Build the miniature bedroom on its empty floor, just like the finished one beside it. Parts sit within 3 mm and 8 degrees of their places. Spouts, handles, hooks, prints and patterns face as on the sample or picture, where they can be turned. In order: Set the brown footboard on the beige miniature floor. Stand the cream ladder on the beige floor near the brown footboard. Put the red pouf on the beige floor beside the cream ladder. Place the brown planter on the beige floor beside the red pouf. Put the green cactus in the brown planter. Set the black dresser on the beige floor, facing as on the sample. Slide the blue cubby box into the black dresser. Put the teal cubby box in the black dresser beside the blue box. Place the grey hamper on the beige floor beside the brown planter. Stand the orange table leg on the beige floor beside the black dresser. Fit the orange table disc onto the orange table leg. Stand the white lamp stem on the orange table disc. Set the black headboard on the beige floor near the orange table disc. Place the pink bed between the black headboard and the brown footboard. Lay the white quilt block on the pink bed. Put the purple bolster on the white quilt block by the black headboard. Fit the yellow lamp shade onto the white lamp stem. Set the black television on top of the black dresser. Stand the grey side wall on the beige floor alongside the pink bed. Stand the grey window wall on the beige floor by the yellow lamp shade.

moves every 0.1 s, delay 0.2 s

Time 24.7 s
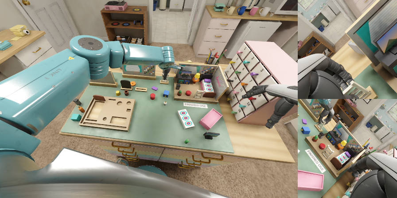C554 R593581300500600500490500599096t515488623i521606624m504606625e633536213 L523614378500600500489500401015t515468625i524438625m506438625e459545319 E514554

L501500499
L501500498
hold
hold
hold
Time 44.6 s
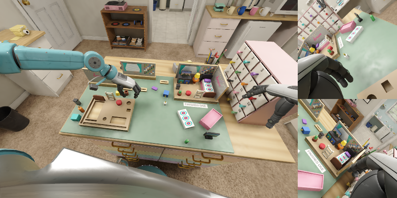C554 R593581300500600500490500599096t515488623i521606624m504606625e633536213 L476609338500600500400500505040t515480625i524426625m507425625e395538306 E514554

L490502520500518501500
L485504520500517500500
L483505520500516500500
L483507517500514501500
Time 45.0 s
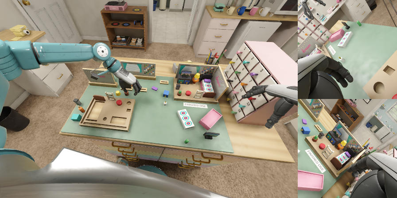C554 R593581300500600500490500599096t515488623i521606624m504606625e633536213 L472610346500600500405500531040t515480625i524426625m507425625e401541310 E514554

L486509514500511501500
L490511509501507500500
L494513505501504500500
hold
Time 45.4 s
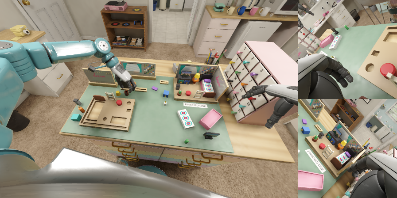C554 R593581300500600500490500599096t515488623i521606624m504606625e633536213 L466613352500600499411500546040t515480625i524426625m507425625e406545313 E514554

L500503501500500501500
hold
hold
L500504499t500497500i500502500m500503500
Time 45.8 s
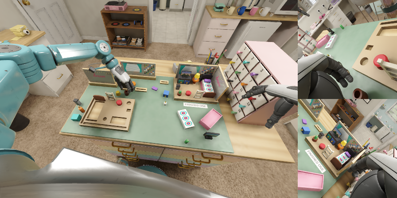C554 R593581300500600500490500599096t515488623i521606624m504606625e633536213 L465616353500600500412500548040t515480625i524426625m507425625e407546313 E514554

L500508498t500496499i500501500m500501499
L500510499t500492499i500503500m500503499
L500509500t500499500i500499500m500501500
L500508500t500496499i500502500m500502500
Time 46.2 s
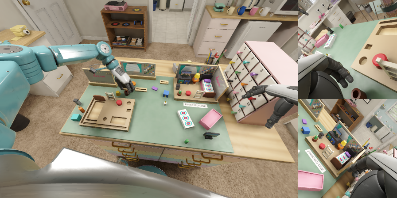C554 R593581300500600500490500599096t515488623i521606624m504606625e633536213 L465618352499600500412500548035t515478624i524427625m506427625e408547313 E514554

L500506500t500503500i500501500e501500501
Le501498501
Lm500500501
L500500500
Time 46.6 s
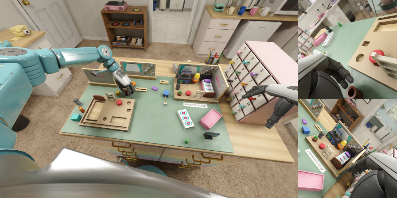C554 R593581300500600500490500599096t515488623i521606624m504606625e633536213 L465621352499600500412500548032t515476624i524429625m506429625e408547313 E514554

hold
Lt500498501i500502501m500503500
Lt500496500i500504500m500506499
Li500505500m500506500
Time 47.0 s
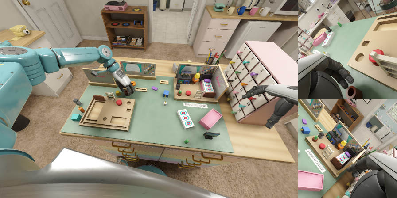C554 R593581300500600500490500599096t515488623i521606624m504606625e633536213 L465621352500600500412500548034t515477624i524429625m506429626e408548313 E514554

Lt500495500i500506500m500505500
Lt500496500i500505500m500505500
Lt500496500i500505500m500505500
Lt500496500i500506500m500505500
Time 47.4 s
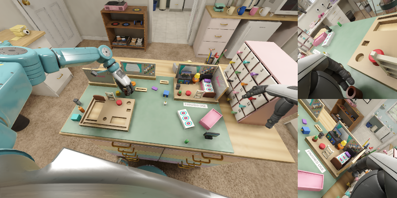C554 R593581300500600500490500599096t515488623i521606624m504606625e633536213 L465621352500600500412500548021t515472624i524435626m506436625e408548313 E514554

Lt500501500i500506500m500505500
Lt500497499i499501499m500501499
Lt501491497i499502498m500502498
Lt501485496i499503498m500503498
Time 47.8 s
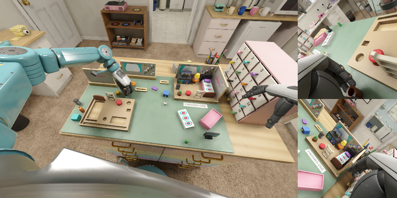C554 R593581300500600500490500599096t515488623i521606624m504606625e633536213 L465621352500600500412500548018t515473625i524440626m507440626e408548313 E514554

Li499505498m499505498
L500499500i499507498
L500494500m499506497
L500488499
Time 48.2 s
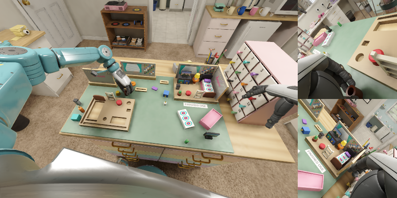C554 R593581300500600500490500599096t515488623i521606624m504606625e633536213 L465621352500600500412500548016t515469624i524438625m506439625e408548313 E514554

L502481494500501500500
L505478487500503500500
L508482475500505500500
L510490466500507500500e487490494
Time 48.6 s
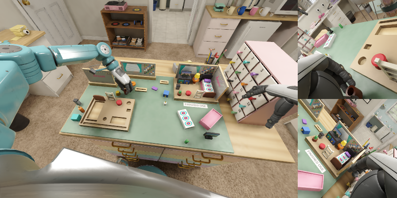C554 R593581300500600500490500599096t515488623i521606624m504606625e633536213 L466615350500600500413500549015t515470624i524438625m506440624e405544312 E514554

L510497465499507500500e490493495
L510501470499506500500
L507505480500504500500
L503508489
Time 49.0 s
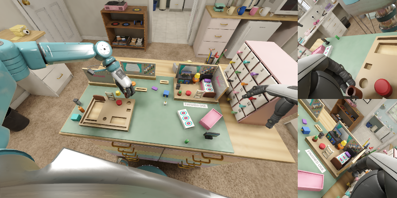C554 R593581300500600500490500599096t515488623i521606624m504606625e633536213 L470611337499600500418499557015t515470624i524438625m506440624e401541310 E514554

L501506496499501499500
hold
Lm500504499
hold
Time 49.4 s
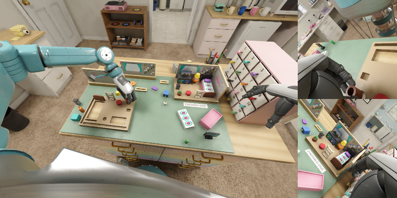C554 R593581300500600500490500599096t515488623i521606624m504606625e633536213 L471613333500600500419500559015t515470624i524438625m506440624e401542310 E514554

hold
L500502501499500501500
L500503501498500501500
L500503500
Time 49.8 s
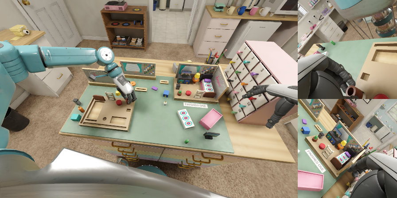C554 R593581300500600500490500599096t515488623i521606624m504606625e633536213 L471613333500600499419500559015t515470624i524438625m506440625e401542310 E514554

L500503500
L499503500
L500503500
L500503500
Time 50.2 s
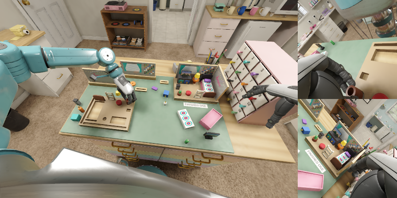C554 R593581300500600500490500599096t515488623i521606624m504606625e633536213 L471615333499600498419501559015t515470624i524438625m506440625e402543310 E514554

L500503500
L500503500
L500503500
hold
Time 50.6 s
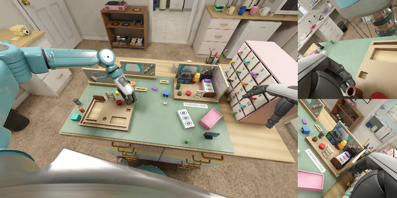C554 R593581300500600500490500599096t515488623i521606624m504606625e633536213 L471616333499600498419501559015t515469624i524438625m506440625e402544310 E514554

hold
L500500500
hold
L500501500
L500503500
L500505500
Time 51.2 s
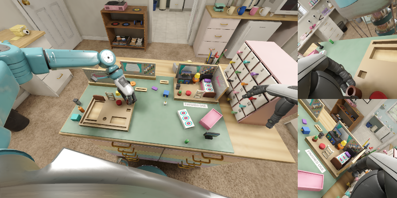C554 R593581300500600500490500599096t515488623i521606624m504606625e633536213 L471617333499600498419501559015t515469624i524438625m506440625e402544310 E514554

L500505500
L500503500
hold
L500501500
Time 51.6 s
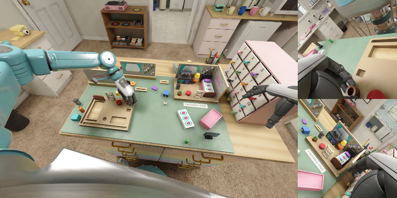C554 R593581300500600500490500599096t515488623i521606624m504606625e633536213 L471618333499600498419501559015t515469624i524438625m506440625e403545311 E514554

hold
hold
Lt500494499i499504499m500503499
Lt500499500i500501500m500500501
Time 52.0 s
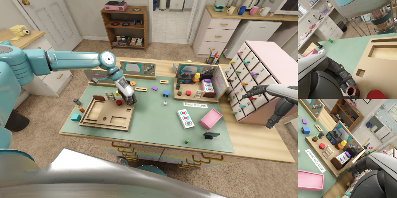C554 R593581300500600500490500599096t515488623i521606624m504606625e633536213 L471618333499600498419501559015t515470624i524438625m506440625e403545311 E514554

Lt500501500i500499500m500499500
Lt500501500i500498500m500498500
Lt500502500i500497500m500497500
Lt500503500i500497500m500497500
Lt500508500i500493500m500491500
Lt500509500
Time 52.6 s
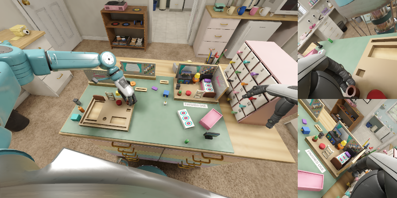C554 R593581300500600500490500599096t515488623i521606624m504606625e633536213 L471618333499600498419501559020t515472624i524435625m506437625e403545311 E514554

Lt500509500
Lt500507500
L500498500m501499500
L500492500t501502500
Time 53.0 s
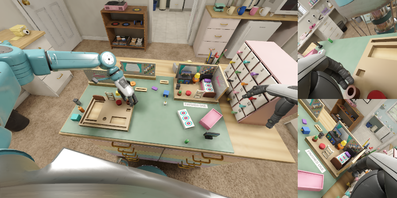C554 R593581300500600500490500599096t515488623i521606624m504606625e633536213 L471618333499600498419501559037t515481624i524429625m506429625e403545311 E514554

L502485498t500497500
L507481495t500495500e500488501
L515482490500499500500
L526485483500498500500
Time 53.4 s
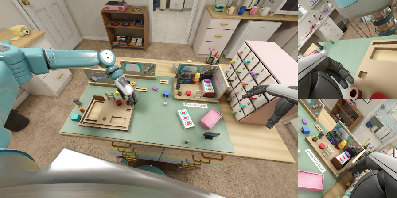C554 R593581300500600500490500599096t515488623i521606624m504606625e633536213 L472614332499600498419501559038t515482624i524429625m507429625e402542310 E514554

L534490476500498500500
L540493472500498500500
L542496470500498500500e521494511
L542497469500498499500e526492512
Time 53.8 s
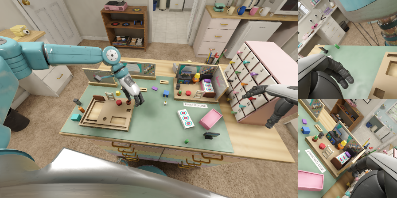C554 R593581300500600500490500599096t515488623i521606624m504606625e633536213 L484609324499600498418500557034t515478624i524429625m507429625e407540313 E514554

L542498469500497499500
L543499469
L543500469500498500500
L543500469501497499500e540492509
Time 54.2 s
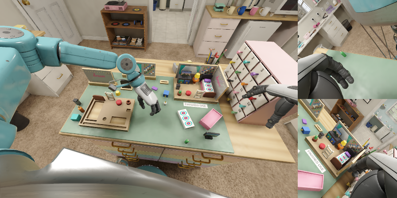C554 R593581300500600500490500599096t515488623i521606624m504606625e633536213 L502608311499600499416500554034t515478624i524429625m507429625e419537318 E514554

L542501469501497499500e545490506
L542501469500498499500e546491504
L541502471500498500500e546493501
L538504473500498500500e544495498
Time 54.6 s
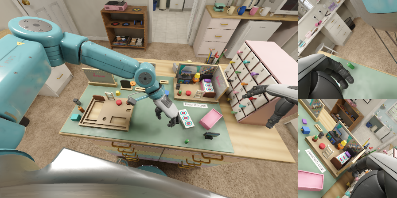C554 R593581300500600500490500599096t515488623i521606624m504606625e633536213 L521608298499600500414499551034t515478624i524429625m507429625e438534321 E514554

L533505476500498499500e540496495
L527507480500498499500
L520508486
L512511491
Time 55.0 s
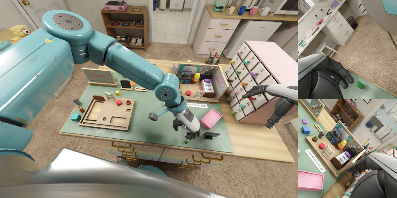C554 R593581300500600500490500599096t515488623i521606624m504606625e633536213 L538611286499600500413500549034t515478624i524429625m507429625e456532320 E514554

L506509496
hold
L500501500
hold
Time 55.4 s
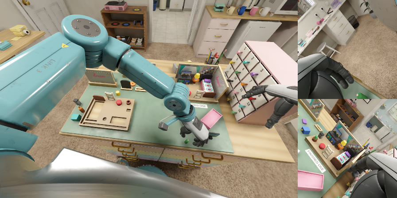C554 R593581300500600500490500599096t515488623i521606624m504606625e633536213 L541614284500600500412500548034t515478624i524429625m507429625e460535319 E514554

hold
L499505500t500496500i500505500m500505500
L499510500e498510501
L499512500e497515501
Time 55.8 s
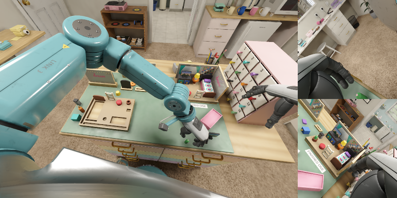C554 R593581300500600500490500599096t515488623i521606624m504606625e633536213 L541614284500600500412500548034t515478624i524429625m507429625e460535319 E514554

L499512501500499500500t500501500i500501500m500501500e498515500
L500510501t500496499i499502499m500502499e498509500
L500508500t500499500i499500500m499500500e501506499
Li500501500m500501500e500502500
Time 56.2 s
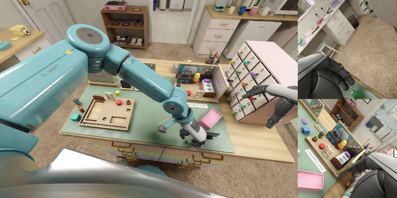C554 R593581300500600500490500599096t515488623i521606624m504606625e633536213 L541619284500600500412500548026t515475624i524434625m507434625e459540319 E514554

Lt500495499i500503499m500503499
L500500500t501490498i500506499m500506498
Lt500500501i500499500m500499500
Lt500502501i500499501m500500501
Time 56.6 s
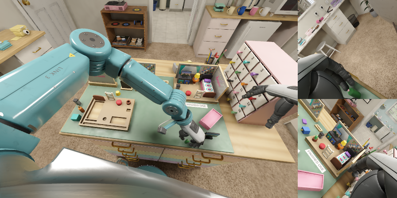C554 R593581300500600500490500599096t515488623i521606624m504606625e633536213 L541620284500600500412500548020t515471623i523436625m506436624e460541319 E514554

Lt499500502i500502501m500502502
Li500503501
Lt500495500i500505500m500505500
Lt500494500i500505500m500506500
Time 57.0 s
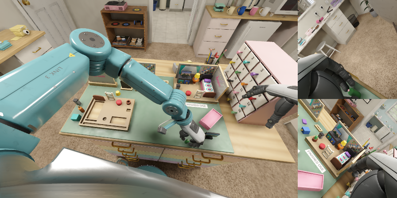C554 R593581300500600500490500599096t515488623i521606624m504606625e633536213 L541620284500600500412500548017t515470625i523438625m506438626e460541319 E514554

Lt500494500i500506500m500506500
Lt500495500i500505500m500505500
Lt500497499i500501499m500501499
Lt501493497i499502498m500502498
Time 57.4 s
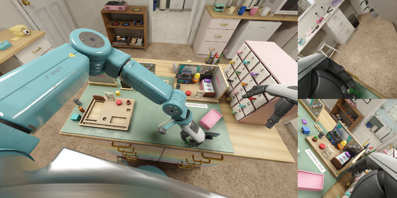C554 R593581300500600500490500599096t515488623i521606624m504606625e633536213 L541620284500600500412500548007t515465625i524443626m506443626e460541319 E514554

Lt501489496i499504498m500504497
L500499500
L500495500
L499489501i499505498
